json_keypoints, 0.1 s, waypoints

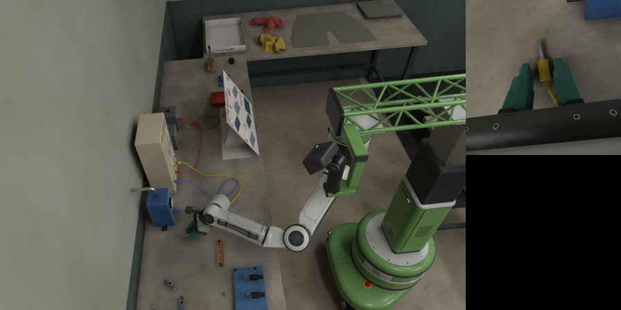R 971 58 872, 64 5 -77, 7 -100 0, 30. Base. Camera 771 878 2252, -1 -67 -74, -99 9 -6
{"arm": {"points": [894.3, 52.3, 963.5, 969.3, 82.9, 871.6, 973.0, 33.2, 871.6]}, "base": [0.0, 0.0, 0.000]}

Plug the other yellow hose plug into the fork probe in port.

{"arm": {"points": [894.8, 52.2, 961.1, 970.9, 67.8, 869.1, 972.4, 47.8, 869.1]}}
